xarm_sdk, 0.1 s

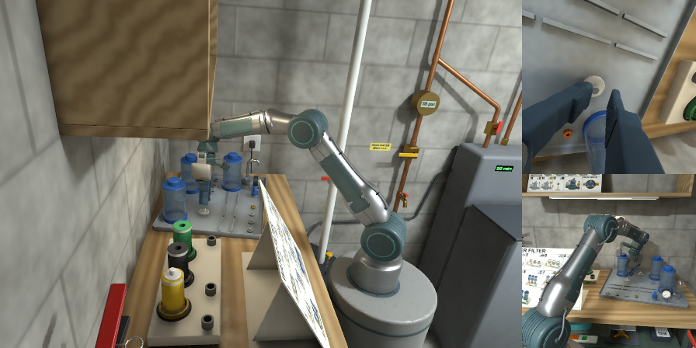R 660 45 67, -11 30 -95, -33 89 32, 24. Base. Camera 51 1014 720, 34 -84 -42, -91 -40 7
arm.set_servo_cartesian([659.9, 44.7, 66.6, 161.3, 0.0, -159.4])
arm.set_gripper_position(229)
base.move(0.0, 0.0, 0.0)

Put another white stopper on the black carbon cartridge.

arm.set_servo_cartesian([662.3, 43.2, 50.2, 161.3, 0.0, -159.7])
base.move(0.2, 0.1, 0.0)
